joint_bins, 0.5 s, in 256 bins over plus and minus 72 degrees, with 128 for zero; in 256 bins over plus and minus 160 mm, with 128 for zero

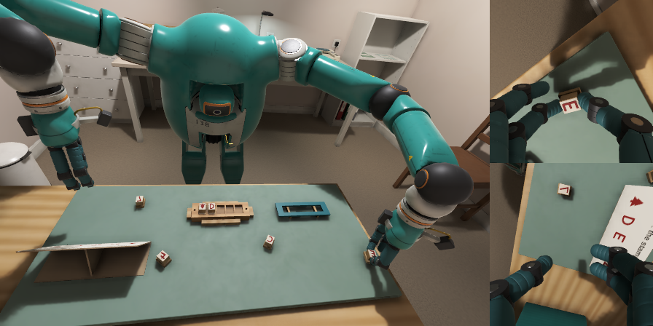R joints 127 89 -101 118 107 -79 30, 433 -287 167, 0 0 -100, 94 35 0, 42, tips 0 -30 146, 12 30 146, -12 29 147. L joints 86 64 -62 69 -94 87 -16, 600 356 46, 0 1 -100, 77 -64 0, 22, tips 0 15 145, 12 -32 146, -12 -16 147. Torso joints 424. Base. Camera 810 -34 504, -76 17 -63, 14 98 11

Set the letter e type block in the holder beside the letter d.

128 128 128 128 128 128 128 86 128 128 128 128 128 128 128 128 128 132 129 129 152 130 134 100 15 128 128 128 128 128 128 128 128 128 128 128 128 128
